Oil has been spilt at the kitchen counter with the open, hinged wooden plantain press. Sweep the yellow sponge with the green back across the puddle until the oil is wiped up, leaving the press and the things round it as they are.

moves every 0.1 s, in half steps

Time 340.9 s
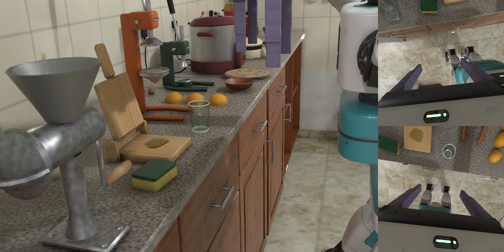C519 R537542524500600500535500594128e585487581 L541536445500600500536500593128e572490380

hold
R496504496499496501500
R486510488499492504493
R475520480497484508500
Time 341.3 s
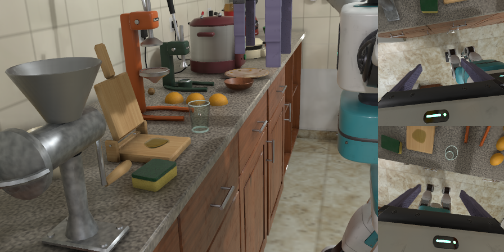C519 R535543522498600499531502595128e584488581 L541536445500600500536500593128e572490380

R464528471494478514488
R457534464494474517500
R455536462494470520494
R454538461493468518500
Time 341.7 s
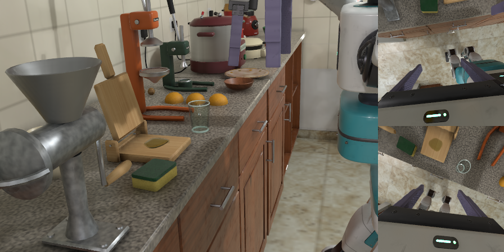C519 R527550516487599494513508599112e580492580 L541536445500600500536500593128e572490380

R453536460493470518495e482522498
R454536458493470518500e482520495
R455536460494470520495
R454536461494470520500
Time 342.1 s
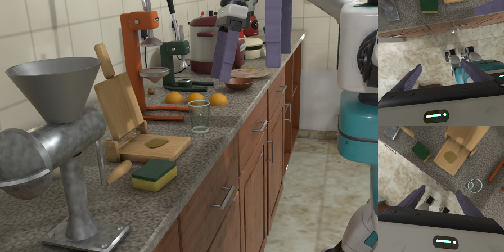C519 R517558506477596485488513598102e575498579 L541536445500600500536500593128e572490380

R454536461493470518495
R455534460493470518500
R455534460491470520495
R455534460491470520500
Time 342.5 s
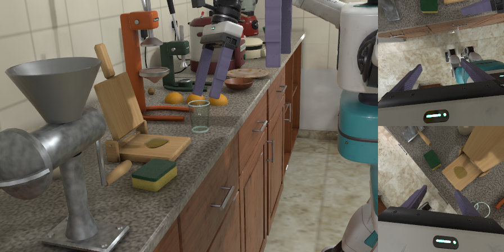C519 R506567496468590471460515591092e569506579 L541536445500600500536500593128e572490380

R455534460493470518500e480536494
R457534458494470520500
R458534460494472520500
R458534460493472518500
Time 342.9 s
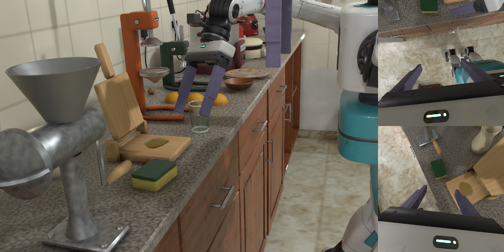C519 R497574487464584459439512578092e565515577 L541536445500600500536500593128e572490380

R455534460493470518500
R457536458493470518500
R458536460493470518500
R460532461493472518500
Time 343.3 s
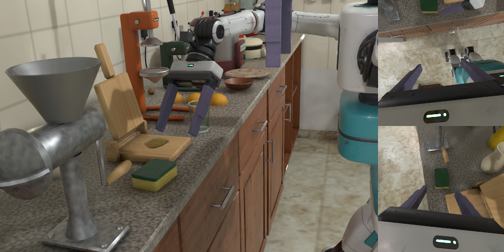C519 R488581479464578448423507564092e560529573 L541536445500600500536500593128e572490380

R462530461493472518500
R469526468494478517500
R478518480497486511500
R489510488498492507500e496512490
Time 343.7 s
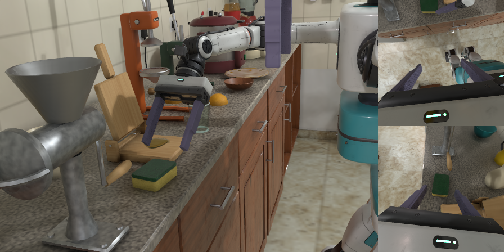C519 R482587473466572439413501550092e558539567 L541536445500600500536500593128e572490380

R497504494e499502499
Re500498500
hold
hold
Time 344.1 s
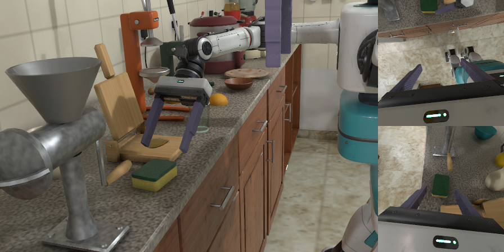C519 R481587472466571438412500548092e558539567 L541536445500600500536500593128e572490380

R496506496
R492514486
R489522474
R484530469
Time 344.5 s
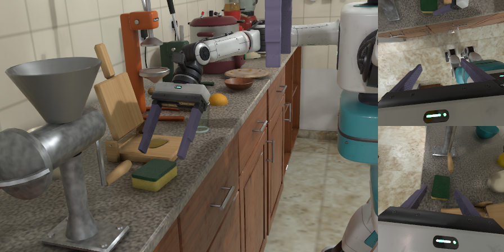C519 R479591468466571438412500548092e557541563 L541536445500600500536500593128e572490380

R482536467
R482536467
R485530473
R488522479
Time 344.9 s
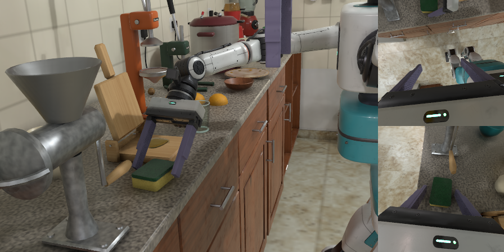C519 R476598462466571438412500548092e556547553 L541536445500600500536500593128e572490380

R492514489
R496506496
hold
R500500500500500500460
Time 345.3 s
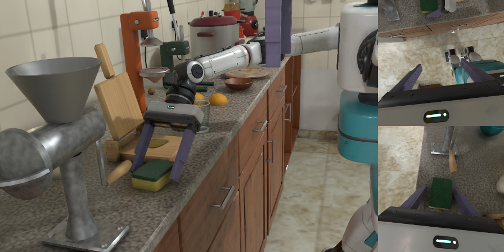C519 R475600460466571438412500548092e556548550 L541536445500600500536500593128e572490380

R500500500500500500460
R500500500500500500460
R500500500500500500460
R501500499500500500478
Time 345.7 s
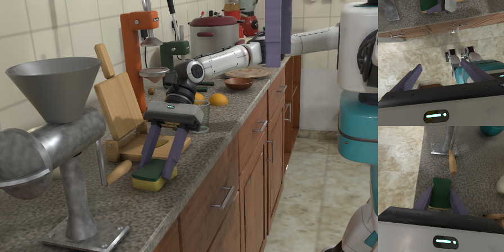C519 R475600460466571438412500548053e556548550 L541536445500600500536500593128e572490380

hold
hold
R500500500500500500493
hold
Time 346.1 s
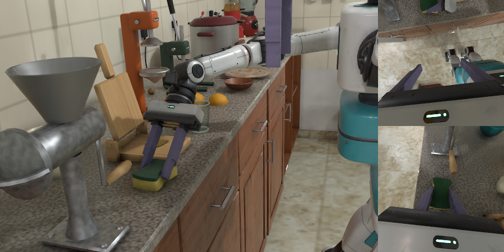C519 R475599460466571438412500548048e556548550 L541536445500600500536500593128e572490380

R500502500
hold
hold
R513498499500506500500
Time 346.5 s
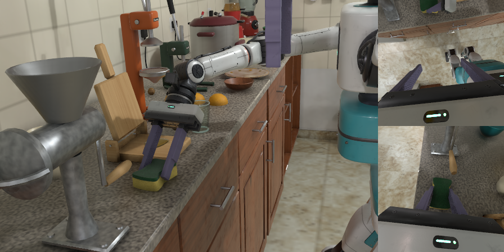C519 R475600460465571438413500549047e556548550 L541536445500600500536500593128e572490380

R527492496500512500500e499468534
R538482496500520500500
R542474501500526500500
R528470509499530499500
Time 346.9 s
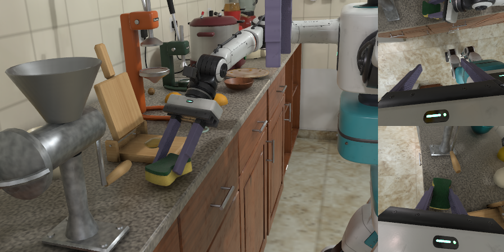C519 R484595460455570445422499563047e556537557 L541536445500600500536500593128e572490380

R505466520500532497500
R480464531500534497500
R461464540499534499500
R445466547499532499500
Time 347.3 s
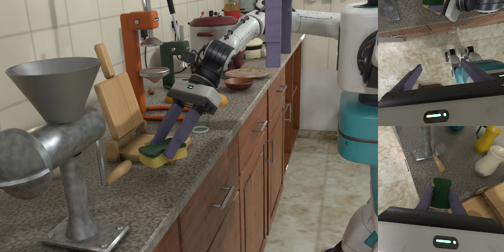C519 R479588466444571456438500578047e557527558 L541536445500600500536500593128e572490380

R437468550500532500500
R438476548500532500500e499484476
R445484544500528500500
R461492532500520500500
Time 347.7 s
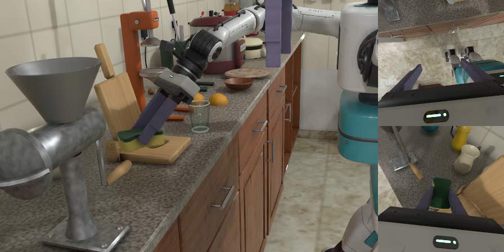C519 R465583478436571471459500591047e557524554 L541536445500600500536500593128e572490380

R477498519501514501500
R490498510501508501500
R497500503
hold
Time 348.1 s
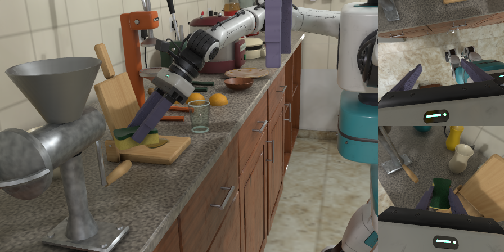C519 R463583479434571475464500593047e557524552 L541536445500600500536500593128e572490380

hold
R504510513
R507518527
R509528544
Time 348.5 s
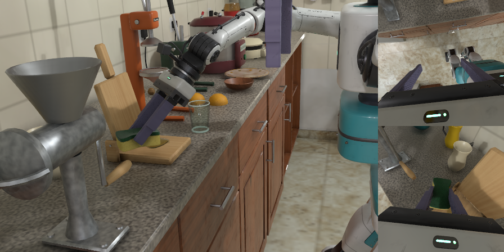C519 R464585483434571475464500593047e557525555 L541536445500600500536500593128e572490380

R512538550
R512542544e505506540
R511538534
R512526536
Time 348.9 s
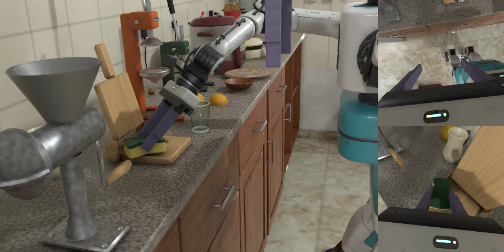C519 R467594492434571474464500593047e558526564 L541536445500600500536500593128e572490380

R516516543
R519508551
R519506554
R520504556e519486546
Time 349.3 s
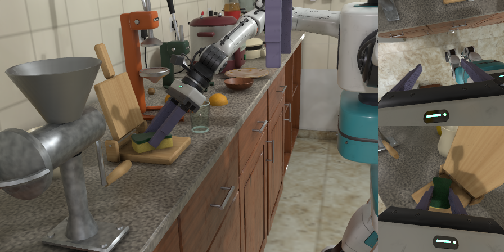C519 R470595503434570474464500593047e561526574 L541536445500600500536500593128e572490380

R520504553
R516502546
R512504533
R506504506
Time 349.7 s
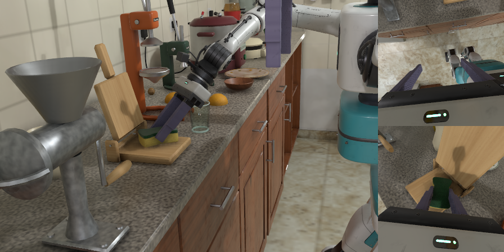C519 R474595511434570474464500593047e565524583 L541536445500600500536500593128e572490380

R498504477
R489502457
R484502446
R481502443e480502447
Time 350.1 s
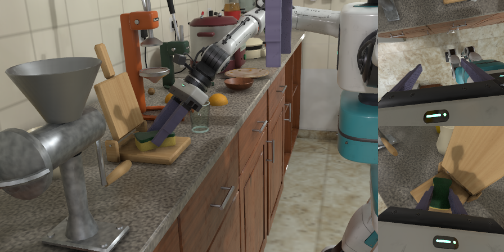C519 R471595503434571475464500593047e562525577 L541536445500600500536500593128e572490380

R481502443
R480496444
R481490446
R485472456
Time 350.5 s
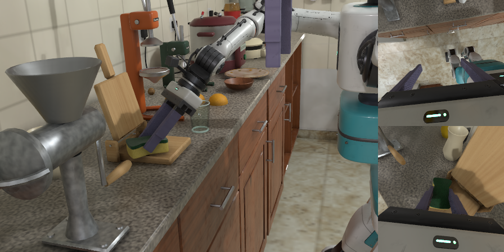C519 R467593491434571475464500593047e558526565 L541536445500600500536500593128e572490380

R488456464
R485454459
R482462450
R485472456e497492453
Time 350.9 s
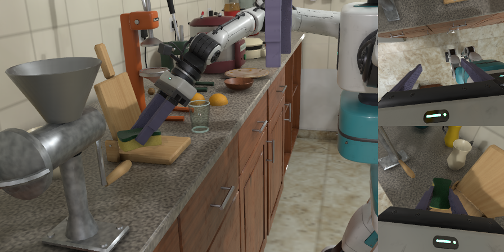C519 R464585482434571475464500593047e557525557 L541536445500600500536500593128e572490380

R489482469
R495490486
hold
R500500500
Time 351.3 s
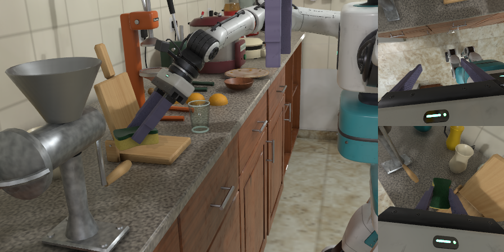C519 R463583479434571475464500593047e557524552 L541536445500600500536500593128e572490380

hold
R501500499
R509502492500494500500
R520504481500486500500
